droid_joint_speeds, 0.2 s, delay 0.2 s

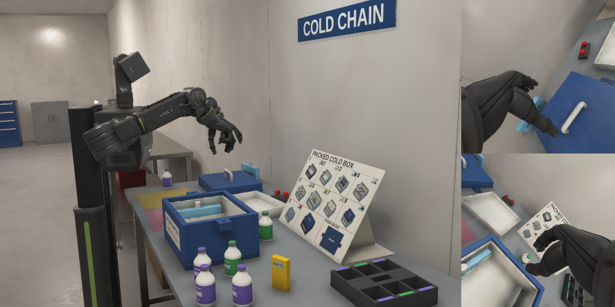R joints 144 87 -121 117 102 -72 2, 432 -335 314, 1 0 -100, 87 50 0, 34, tips 13 16 105, 20 63 105, 5 62 105, -9 34 55, -18 33 50. L joints 104 85 -95 126 71 -69 44, 461 335 232, 0 0 -100, -100 0 0, 81, tips 13 10 103, 18 -89 104, 3 -90 105, -11 -90 102, -24 -88 86. Torso joints 722. Base. Camera 464 -1738 563, 0 98 -18, 100 -1 -4

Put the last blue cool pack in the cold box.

[0.00, 0.01, 0.00, 0.00, 0.00, 0.00, -0.01, 0.58, 0.000, 0.000, 0.000, 0.000, 0.000, 0.000, 0.000, 0.000, 0.000, 0.000, 0.000, 0.000, 0.000, 0.000, 0.000, 0.00, -0.01, 0.00, 0.00, 0.00, -0.01, 0.01, 0.00, 0.000, 0.000, 0.000, 0.000, 0.000, 0.000, 0.000, 0.000, 0.000, 0.000, 0.000, 0.000, 0.000, 0.000, 0.000, 0.000, 0.020, 0.085, -0.06]
